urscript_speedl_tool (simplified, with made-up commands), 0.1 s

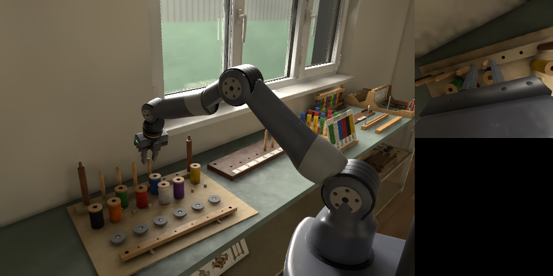R -214 512 1027, -20 94 28, 81 0 58, 31. Base. Camera 649, 0 38 92, 100 -1 0

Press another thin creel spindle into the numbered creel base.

speedl(in_tool([0.002, 0.010, 0.000, 0.00, 0.00, 0.00]), a=5)
rq_move(183)
set_base([0.000, 0.000, 0.00])
